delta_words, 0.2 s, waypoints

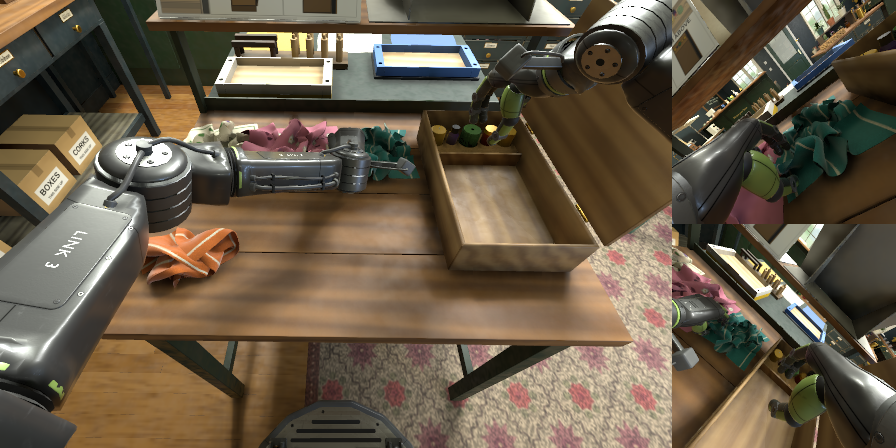R 262 317 459, -1 100 9, -17 -9 98, 40, tips 15 19 124, 24 75 125, 6 74 125, -9 40 66, -21 39 60. L 43 487 570, 0 90 43, -1 43 -90, 38, tips 15 -20 124, 24 -73 125, 7 -73 125, -9 -40 66, -21 -39 60. Base. Head 0 52. Camera 521, 1 79 61, 100 -1 0

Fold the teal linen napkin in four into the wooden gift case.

R open 1t500500500i500500500m500500500l499500500 L down 5 open 1t500500500r500500500l499500500 B500500500
